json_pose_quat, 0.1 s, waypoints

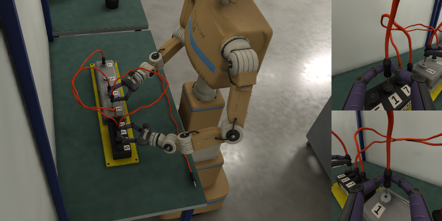R 474 9 140, 82 56 -12, 56 -83 0, 11, tips 0 -12 144, 0 15 146. L 476 209 142, 84 -53 -12, -54 -84 0, 10, tips 0 15 145, 0 -12 146. Base. Camera 653 1211 1501, -23 -61 -76, -96 25 9
{"right": {"position": [0.474, 0.009, 0.140], "rotation": [0.194, -0.717, -0.220, -0.633], "gripper": 0.011, "thumb": [0.000, -0.012, 0.144], "index": [0.000, 0.015, 0.146]}, "left": {"position": [0.476, 0.209, 0.142], "rotation": [0.184, 0.717, -0.210, 0.638], "gripper": 0.010, "thumb": [0.000, 0.015, 0.145], "index": [0.000, -0.012, 0.146]}, "base": [0.000, 0.000, 0.000]}

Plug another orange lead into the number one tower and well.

{"right": {"rotation": [0.194, -0.715, -0.222, -0.634], "gripper": 0.000, "thumb": [0.000, 0.016, 0.129], "index": [0.000, -0.030, 0.112]}, "left": {"position": [0.475, 0.210, 0.142], "rotation": [0.182, 0.716, -0.218, 0.638], "gripper": 0.001, "thumb": [0.000, -0.017, 0.126], "index": [0.000, 0.031, 0.116]}}
